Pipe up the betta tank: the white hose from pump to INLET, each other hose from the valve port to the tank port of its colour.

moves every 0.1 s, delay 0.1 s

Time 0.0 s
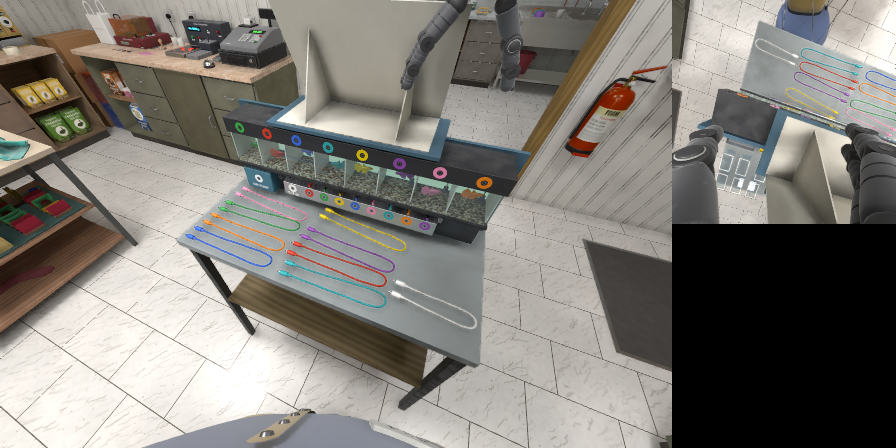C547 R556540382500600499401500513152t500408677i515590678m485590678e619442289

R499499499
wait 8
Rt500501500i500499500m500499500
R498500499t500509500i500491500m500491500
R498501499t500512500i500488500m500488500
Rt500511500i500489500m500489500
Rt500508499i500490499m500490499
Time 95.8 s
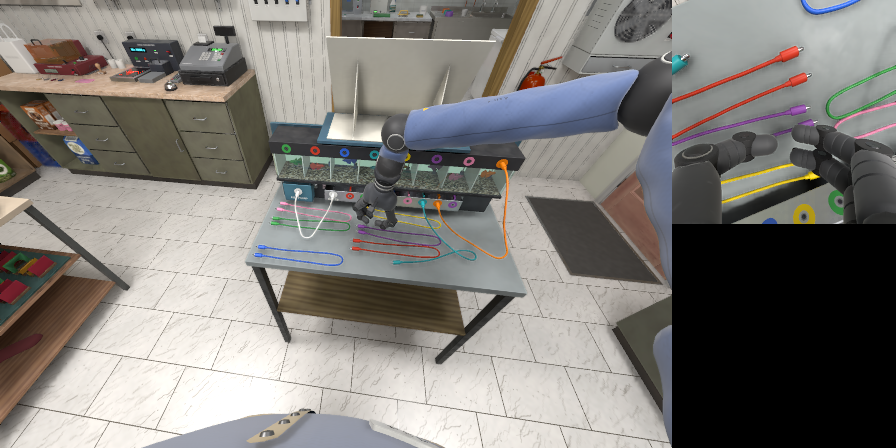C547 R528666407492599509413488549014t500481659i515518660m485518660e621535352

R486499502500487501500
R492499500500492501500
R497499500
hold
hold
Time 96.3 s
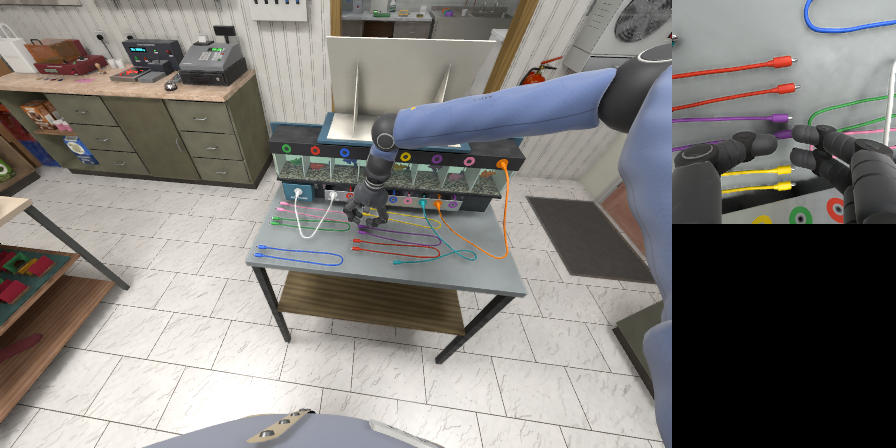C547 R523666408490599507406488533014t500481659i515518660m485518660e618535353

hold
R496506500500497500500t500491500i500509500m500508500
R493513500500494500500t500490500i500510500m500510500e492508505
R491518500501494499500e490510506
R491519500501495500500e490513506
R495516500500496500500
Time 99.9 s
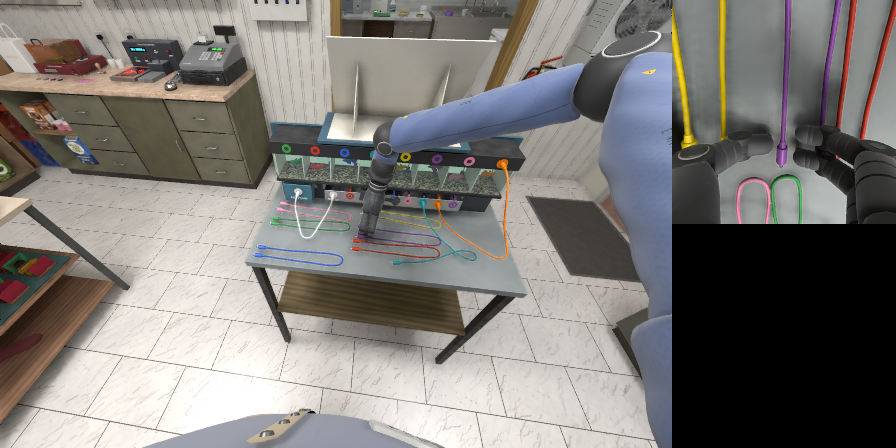C547 R526677410487599490481488403021t500477658i515521659m485521659e609533357

Rt500508497i500493498m500493498
Rt500498502i500503502m500502502
Ri500503501
hold
hold
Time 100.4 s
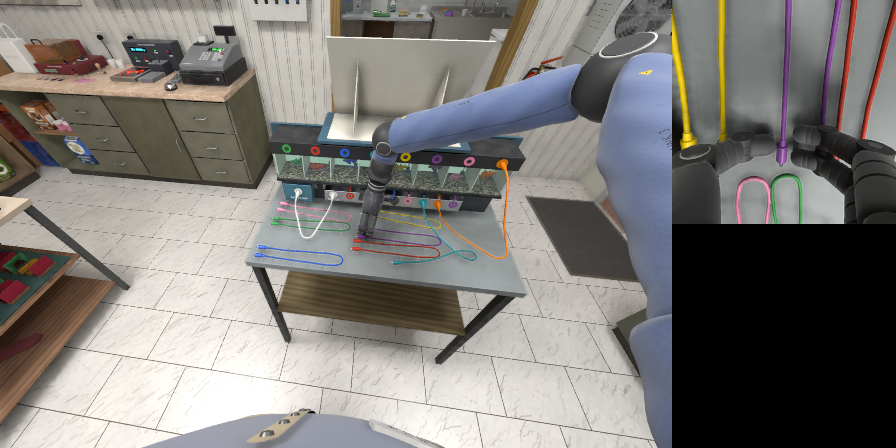C547 R526677410487599490481488403018t500479658i515520660m485520660e609533357

hold
R498499499t500506500i500495500m500495500
R497499499
Rm500495500
Rt500503500i500495500m500495500
Rt500503500i500495500m500495500
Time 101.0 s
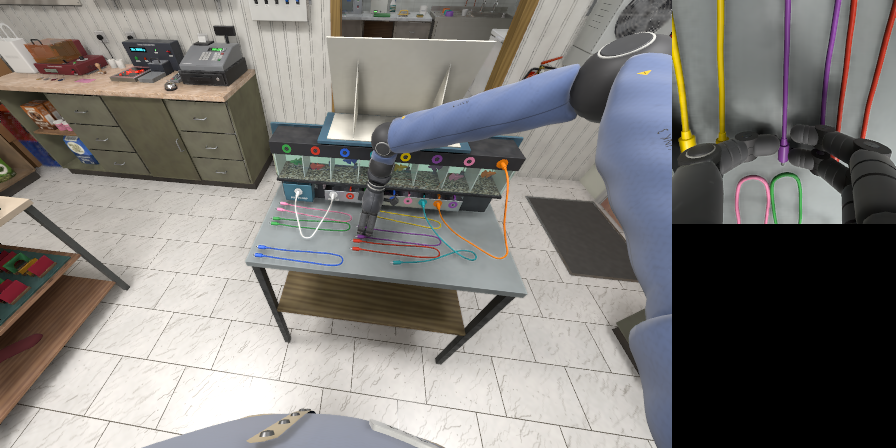C547 R526677410487599490481488403009t500484658i515516660m485515660e609533357

Rt500499500m500499500
Rt500498500i500495500
Ri500495500m500501499
hold
Ri500495500
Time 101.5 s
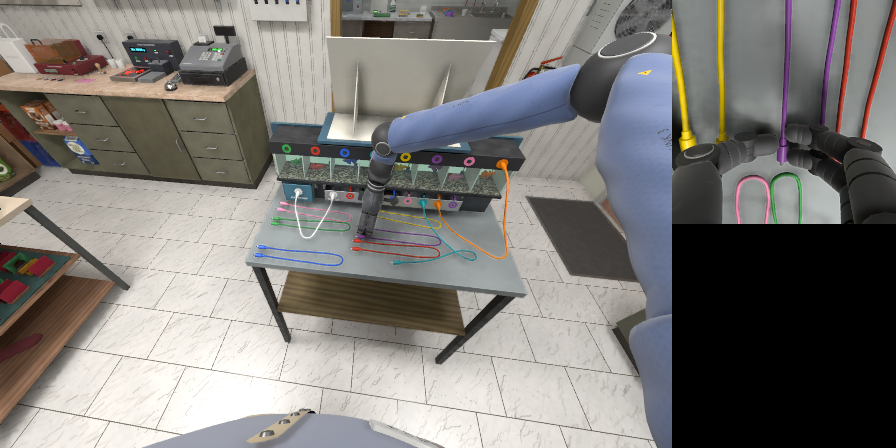C547 R526677410487599490481488403007t500482659i515509660m485514660e609533357

Ri500495500
Ri500495500
Rt500503499i500500499m500499499
Rt500505498i500499499m500497499
R499496499
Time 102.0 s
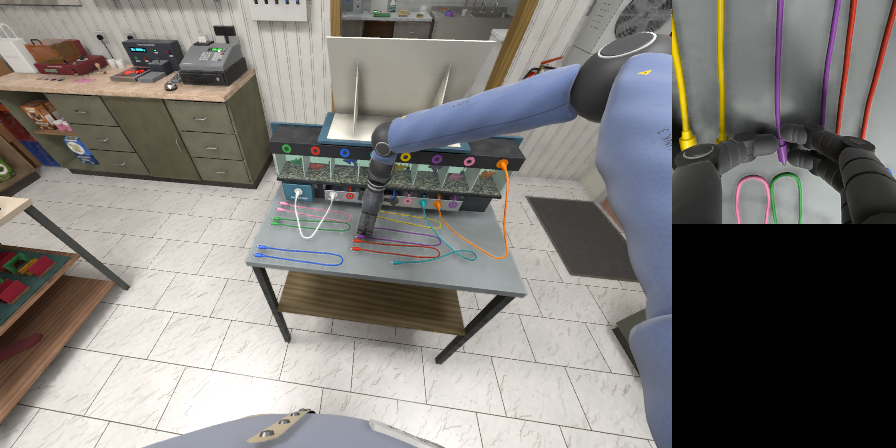C547 R526677410487599490481488403004t500483658i515506660m485515660e609533357

R499492499
R500485499502500500500
R501480498503500499500
R502479497503500499500
R502482498504500499500
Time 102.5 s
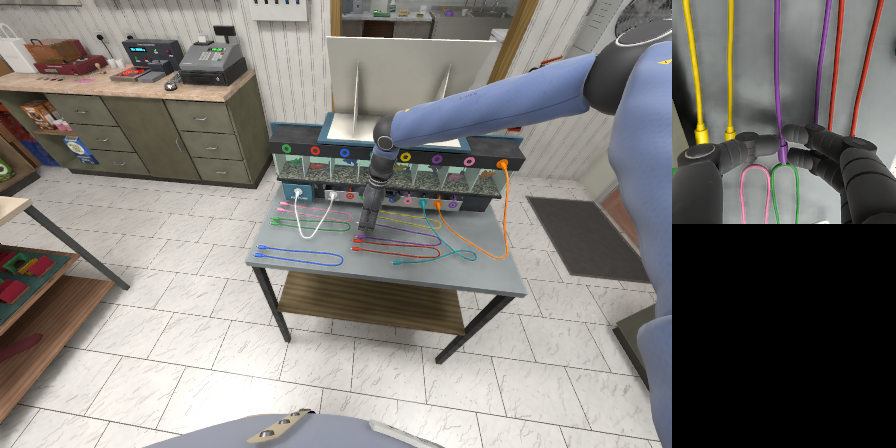C547 R526670410488599493480491402004t500484658i515506660m485515660e611529356

R501490499
hold
hold
R499499499
R500497498t500504498i500497498m500496498
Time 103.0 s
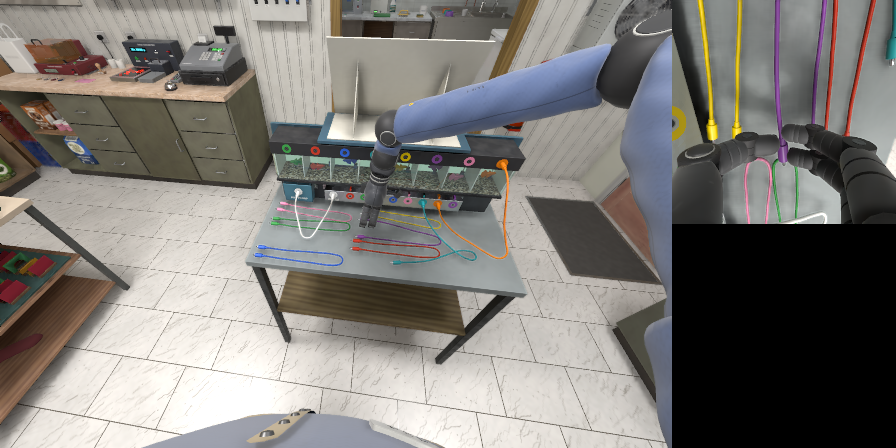C547 R527667410489599496480494402004t500484658i515506660m485515660e613526354

R504490495500501500500t500507497i500495497m500494498
R509483492500502500500t500509496i500494496m500493497
R522480484501504500500m500492497e524487485
R535482476501506500500i500493496m500492496e538488477
R543485472501510500500t500509495e547493471
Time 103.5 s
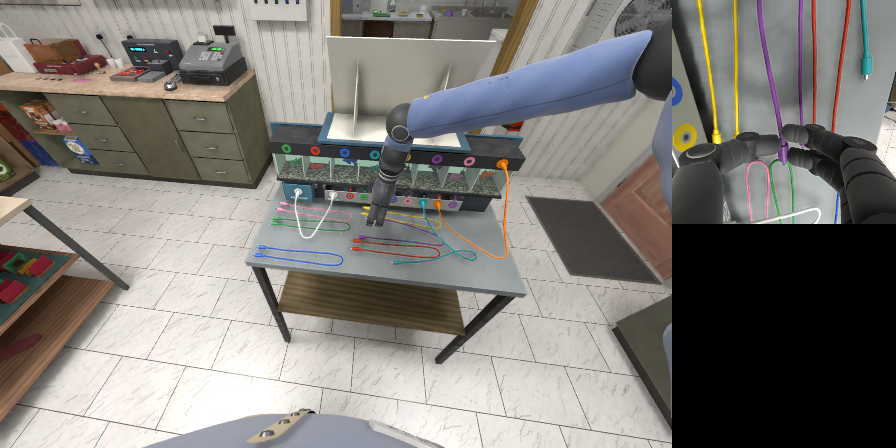C547 R537659403488599498474495403003t500485659i515506660m485515661e625520347

R544489472500515500500t500510495i500492496m500491496e546498470
R538494479500520500500t500509495e540503473
R530496487500525500500t500511494i500491495m500490495e533507477
R524497494500528500500t500513493i500490494m500488494e525508482
R520494500501530499500t500514491i500489493m500487493e517505487
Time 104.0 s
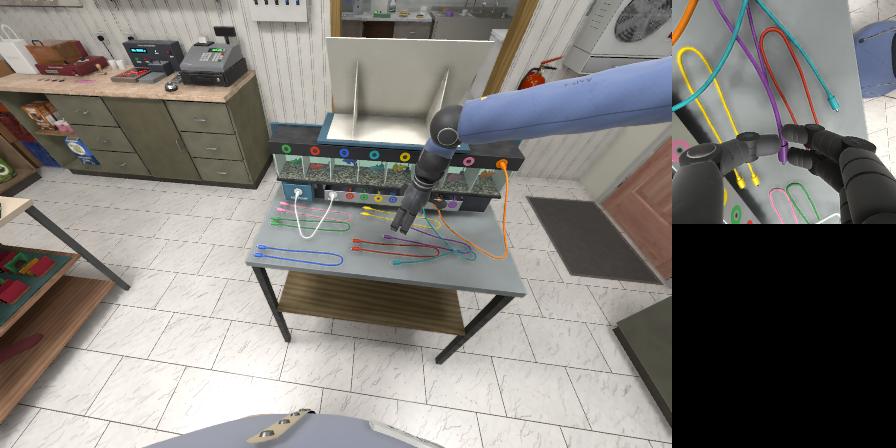C547 R557656394488599504438496422002t500485659i515506660m485514661e645521332

R517487505501530499500i500488493e512501490
R515480510501530499500t500515491m500486493e508497492
R515472515501531499500e505493493
R514466517500531499500t500516490i500487492m500486492e502489495
R514458516500530499500m500485492e499483495
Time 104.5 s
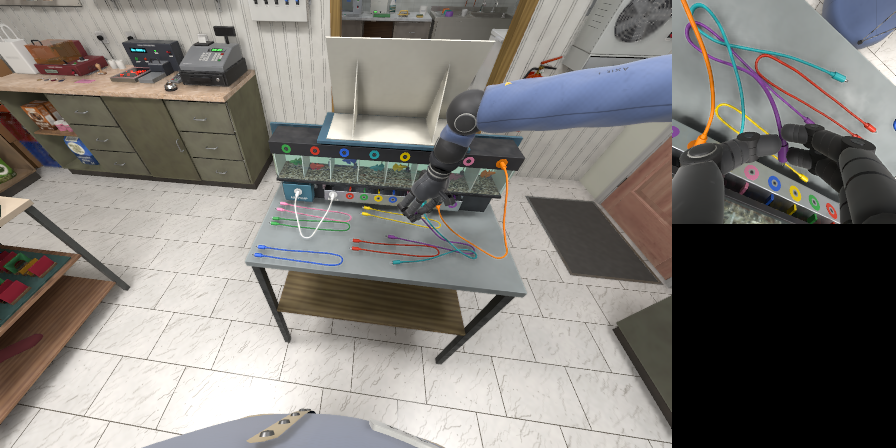C547 R566644401494599511405498470002t500485659i515506661m485514661e649517327

R514452515501529499500t500517489i500486491e499480493
R515448511500527499500m500484491e499478492
R515447509500524498500i500485491e497477493
R513458515500518498500t500518488e493482498
R509472521500511499500e490490504
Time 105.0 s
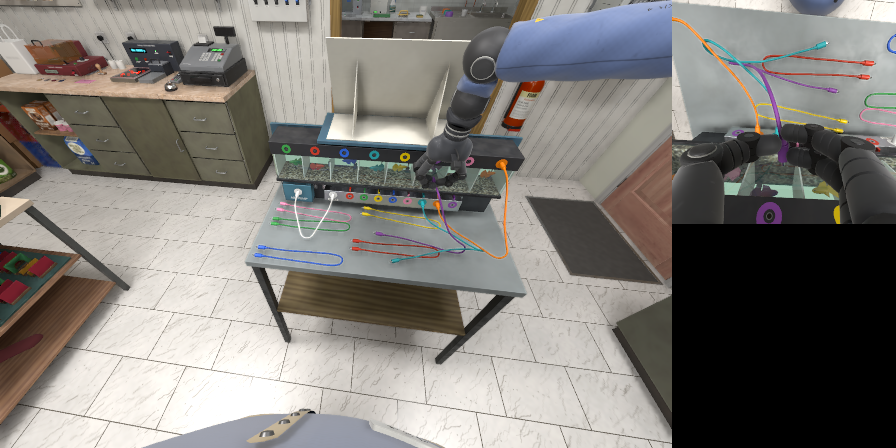C547 R575619409502599513402499518002t500485659i515505661m485514661e648505324

R505486521500506499500t500519487i500484489m500483490e490497508
R503494517e492501508
R501498509t500518488i500486490m500484491e496502505
R499498502500500500500t500514491i500488492m500487493
Rt500511494i500491495m500490495
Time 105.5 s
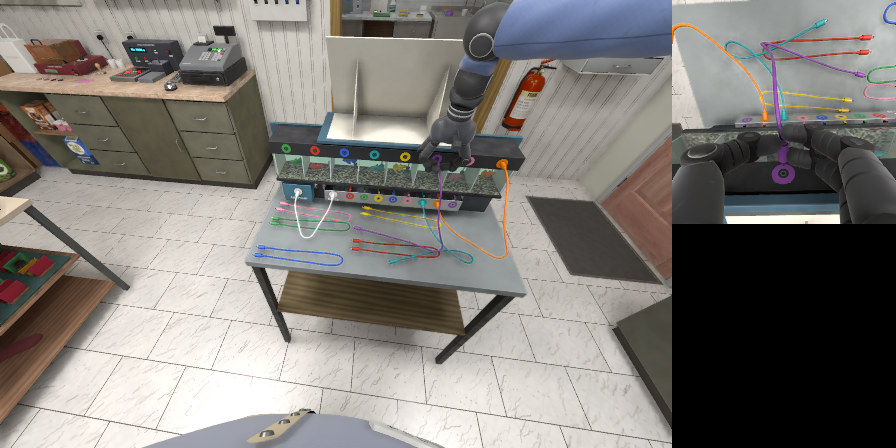C547 R578615416503599512403500523001t500485659i515505661m485514661e645504326

Rt500510494i500492495m500491495
hold
hold
hold
hold
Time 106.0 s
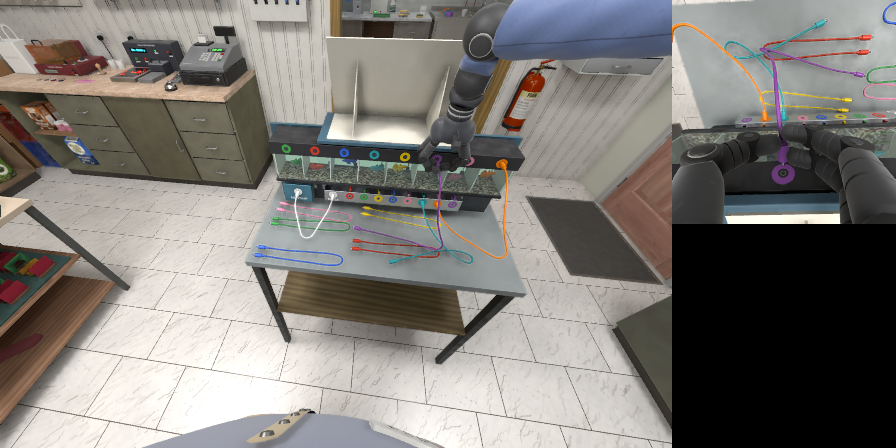C547 R577615417503599512403500523002t500485660i515506662m485514661e645504326

hold
hold
hold
hold
hold
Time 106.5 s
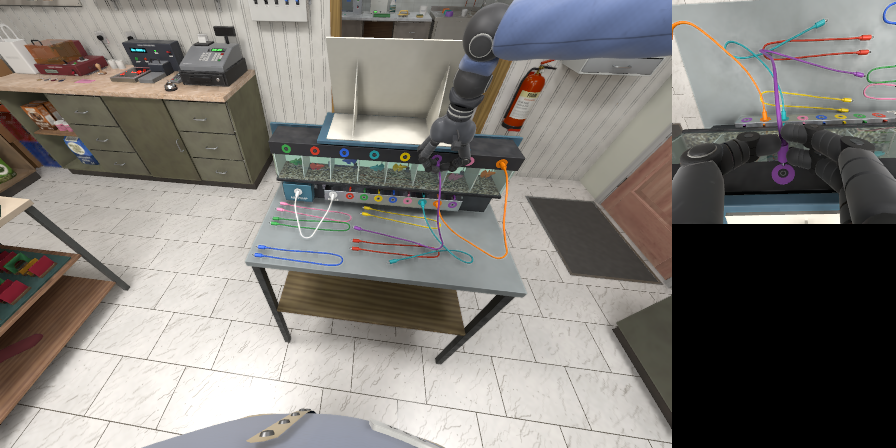C547 R577615417503599512403500523002t500485660i515506662m485514661e645504326

hold
hold
hold
hold
hold
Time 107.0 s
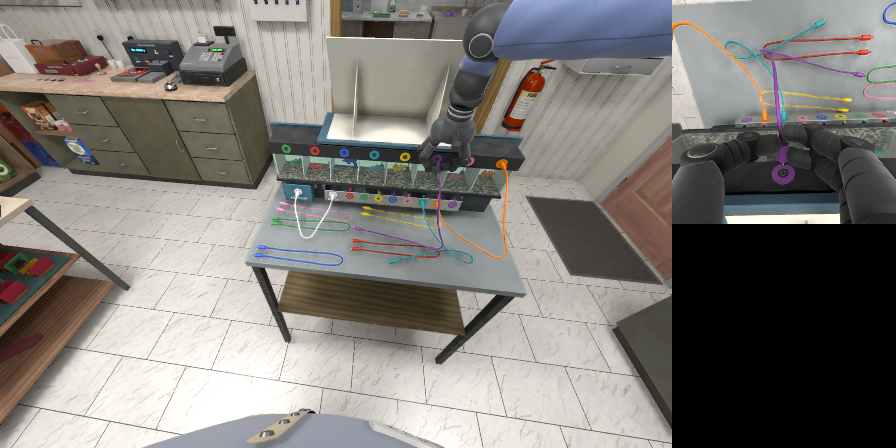C547 R577615417503599512403500523002t500485660i515506662m485514661e645504326

hold
hold
hold
R500497503497499500500e493498505
R501496508495498501500e487493508
R500498508e488493507
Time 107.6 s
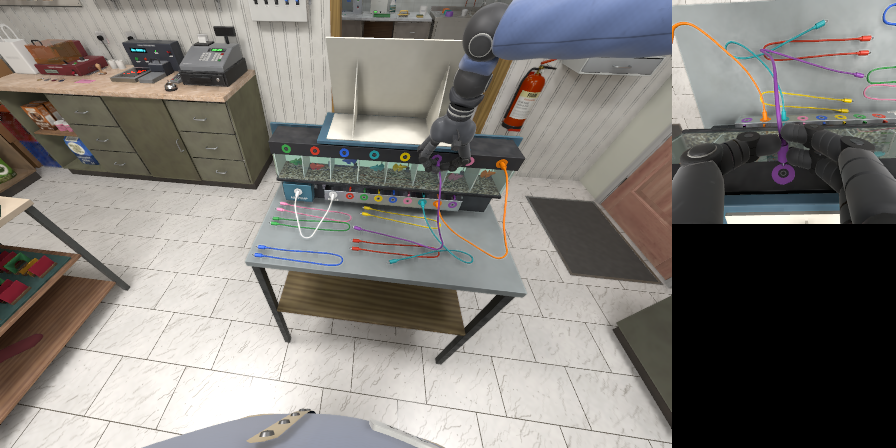C547 R578615418502600510402500522002t500485660i515506661m485514661e642502328

R500500506e492495504
R500500504e494498504
R500498503
R499498502
Rt500512493i500490494m500489495
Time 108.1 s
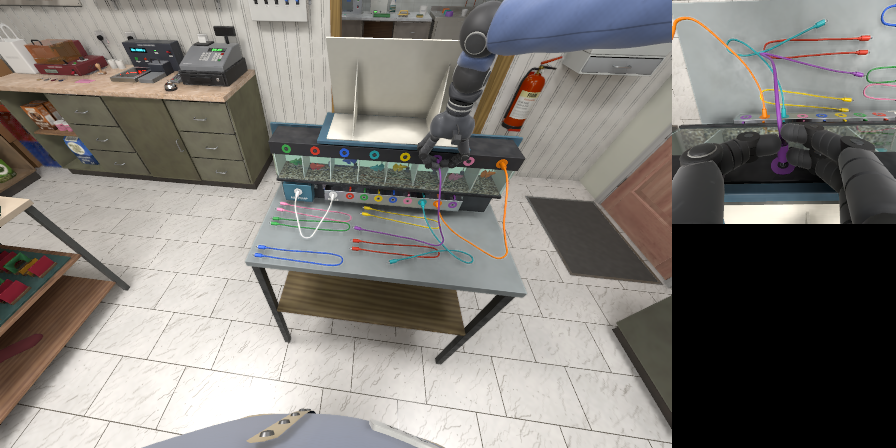C547 R579615421502600508402500521002t500485660i515506661m485514661e639500329

Rt500514492i500489493m500488494
Rt500515491i500487492m500486493
Rt500517489i500486491m500485492
Rt500519488i500485490m500484491
Rt500519487i500484489m500483490
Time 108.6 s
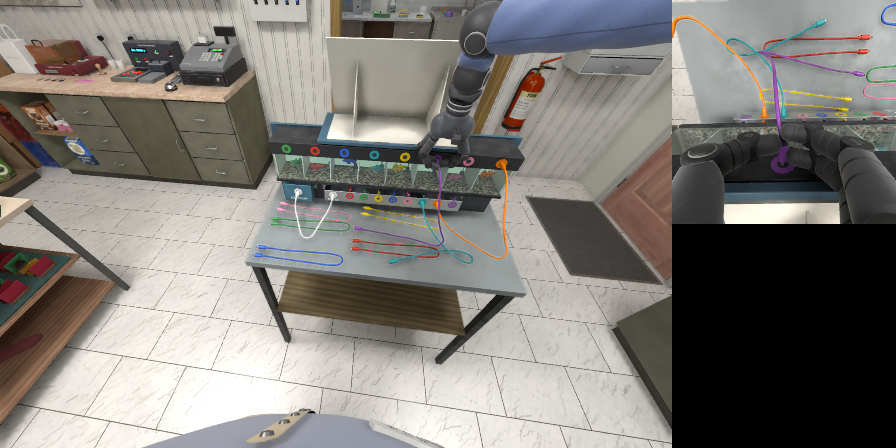C547 R578615421502600508402500521001t500485660i515505661m485514661e639500329

hold
Rt500519487
hold
Rt500523484i500481487m500480488
R499498501500499500500t500524483i500480486m500479487
Rt500524482
R500498502500499500500m500478487
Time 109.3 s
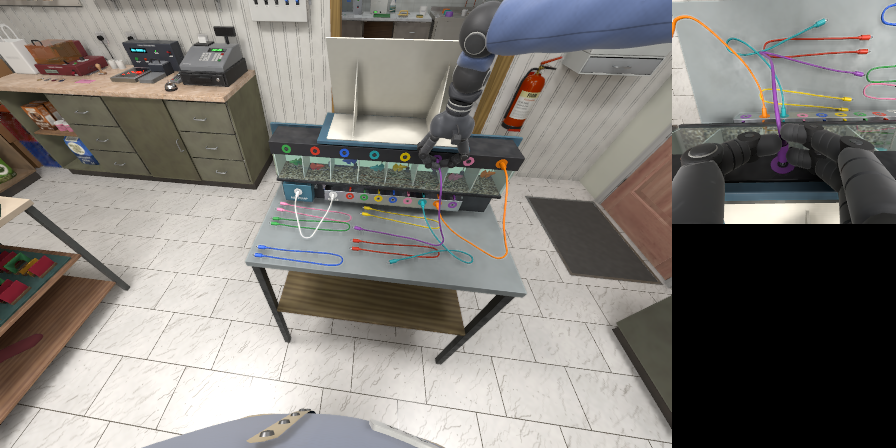C547 R579615421502600508402500521001t500486660i515505661m485514661e639500329

R500498503t500524482
R500498506
R500498508
R500498511
R500498512
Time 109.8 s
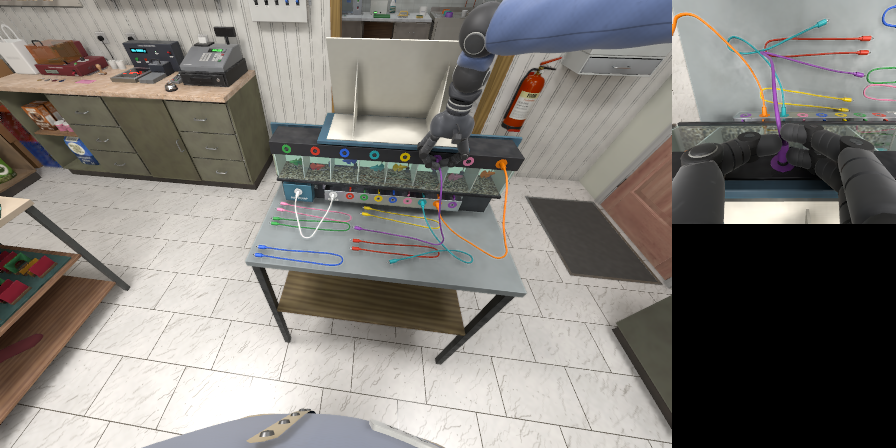C547 R579615423501600508402500519001t500486660i515505661m485514662e639500330

hold
R500498507
R499498503499502500500
R499498501
hold
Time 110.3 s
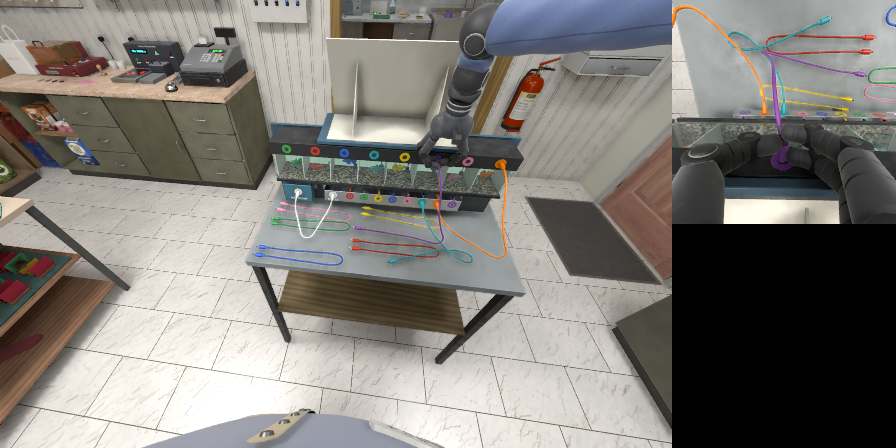C547 R579616424502600509401500517001t500486660i515505661m485513662e639500330

hold
hold
R498498501t500522484i500482487m500481488
R498498500t500512491i500494493m500490493
Rt500500497i500508497m500501497
Rt500495499i500512498m500505498
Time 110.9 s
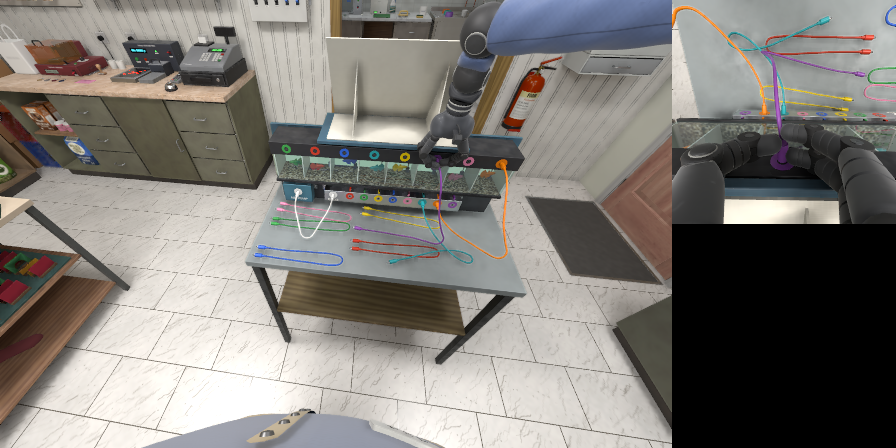C547 R579616422501600509402500518003t500485659i515508660m485514661e639500329

Rt500495499i500512499m500505499
R498497500t500495500i500508501m500505500
R497498498500498500500t500498500i500503501m500505501
R497499497502495500500
R498499496m500503501
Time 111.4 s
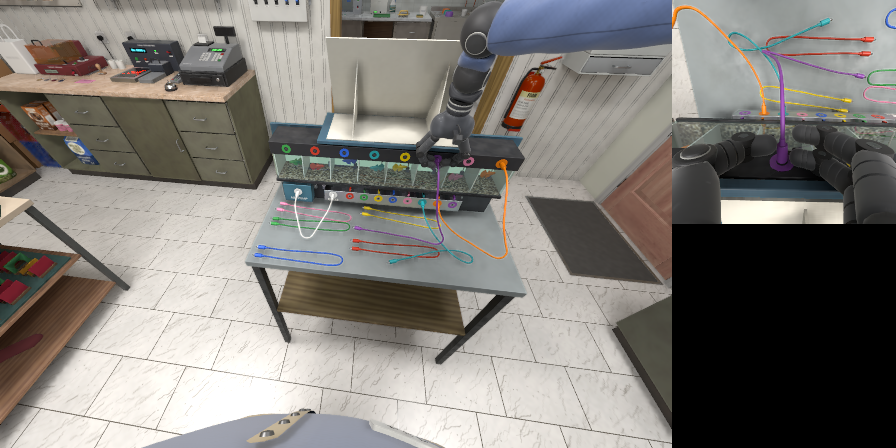C547 R578616422501600510401500515016t500480658i515518660m485518660e640500328

R499498497500499499500t500501500m500499500
hold
R498499499500500500500
hold
Rt500504500i500495500m500495500
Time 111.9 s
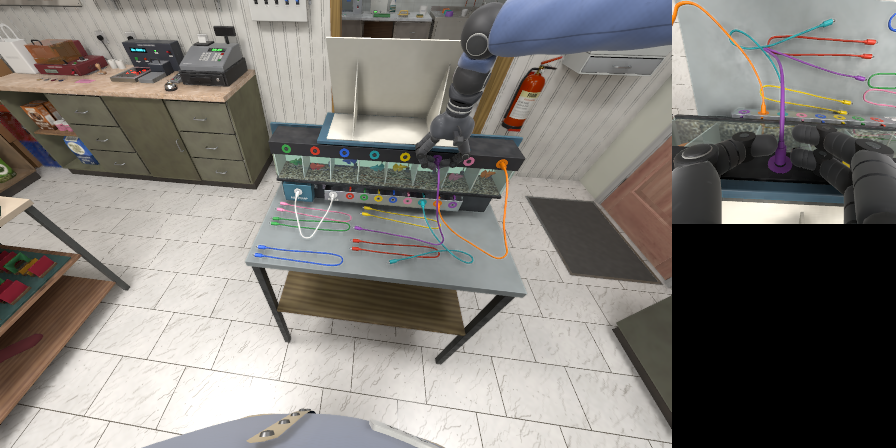C547 R578616421501599510401500513015t500481658i515518660m485518660e640500328

hold
Rt500504500i500495500m500495500
Rt500498500i500495500m500495500
Rt500498500i500495500m500495500
Ri500495500m500499500
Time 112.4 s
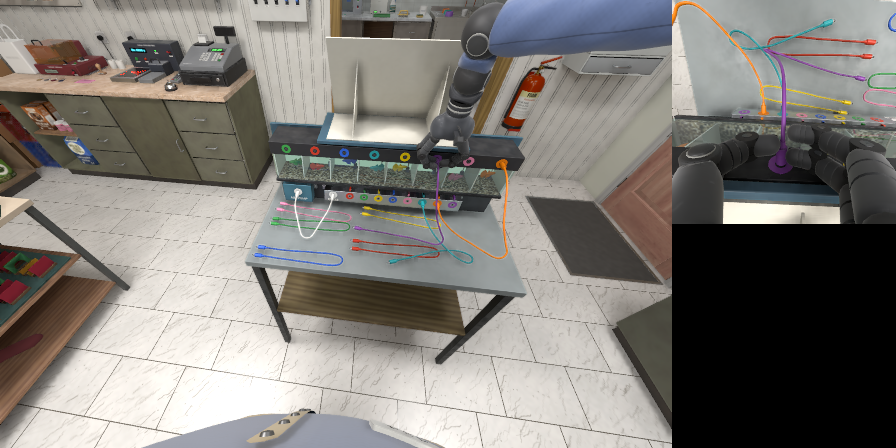C547 R578616421501599510401500513006t500483658i515511660m485512660e640500328

Rt500503499i500498499m500498499
hold
Rt500504499i500499499m500497499
Rt500503499
Rt500503499m500496499
Rt500504498i500498499m500495498
Ri500498499
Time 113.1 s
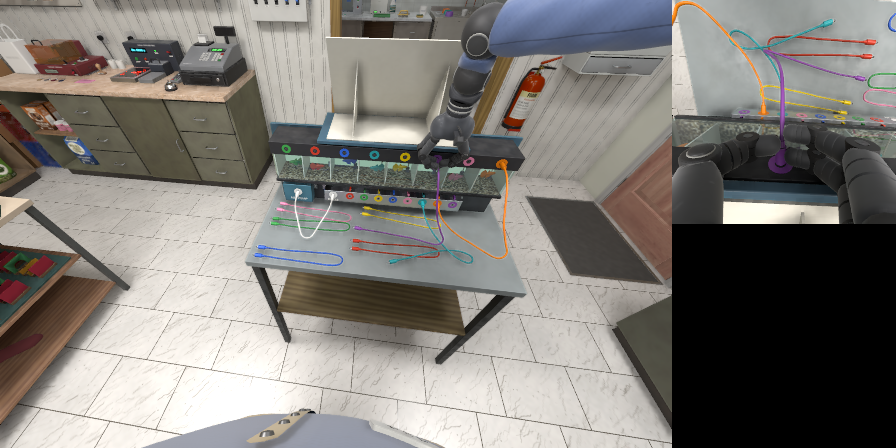C547 R578616421501599510401500513002t500485658i515507659m485511661e641500328

Rt500505497i500497499m500494497
hold
R499498501t500506497m500493497
R500498504
R500497508t500507497i500498499m500492497
R500498511t500508496i500497499m500491496
R500499512
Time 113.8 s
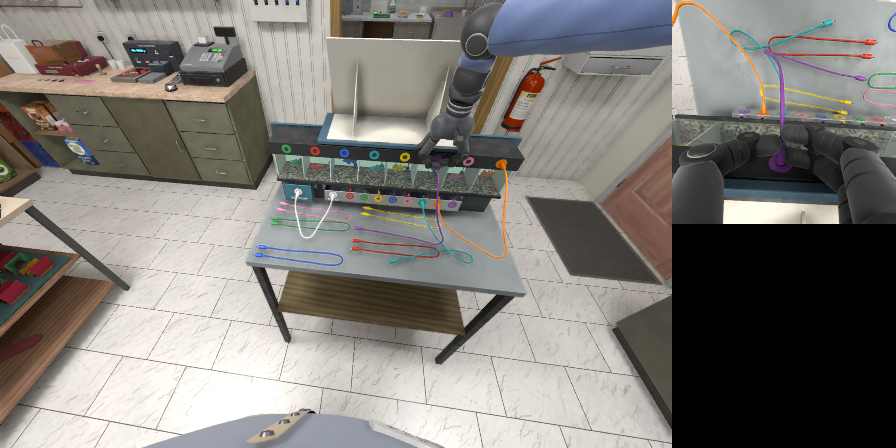C547 R579616422501600510401500513001t500485659i515505658m485512661e640500329

Rt500509495i500497498m500490495
R500499509m500489495
R499499504i500497498e501498498
R499499501t500510494i500497499m500488494
R499499501
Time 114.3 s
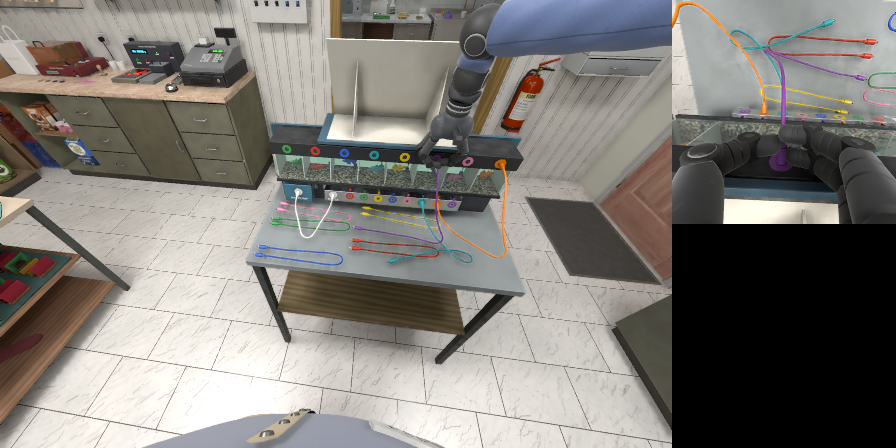C547 R579616423501599510401500513000t500486658i515502656m485512661e640500330

R498499501
Rt500511493i500498499m500487493
hold
Rt500512493i500497499m500486493
hold
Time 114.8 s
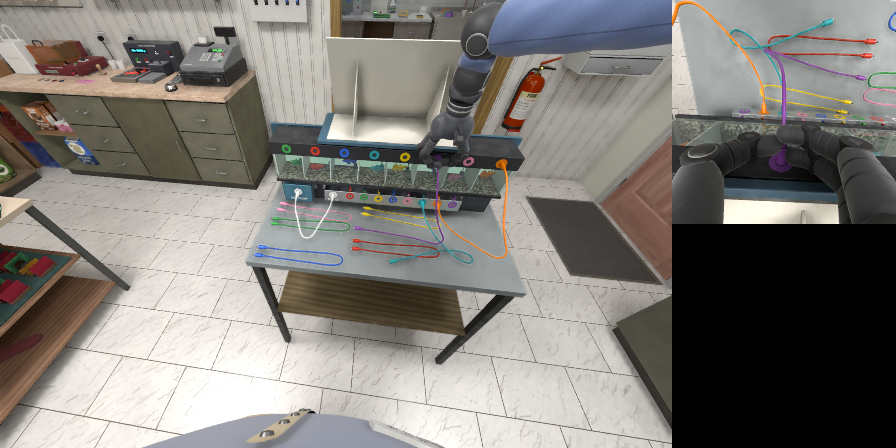C547 R579615422501599510401500513000t500486658i515501656m485512661e640500328

Ri500499499m500487493
R498499500t500504497i500507502m500495496
R498499499t500495499i500517503m500504498
Rt500491500i500518504m500509499
Rt500490501i500516503m500510500
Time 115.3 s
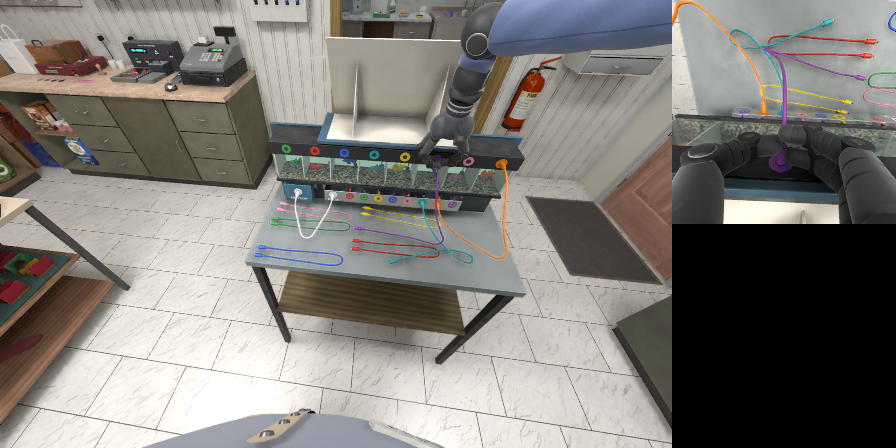C547 R578616422501599510401500513004t500485657i515509658m485513660e640500328

Rt500492502m500507501
R498495496500499500500t500497501m500502500
R496488492500498500500t500501500i500501500
R490486484500495500500
R481493472500489500500
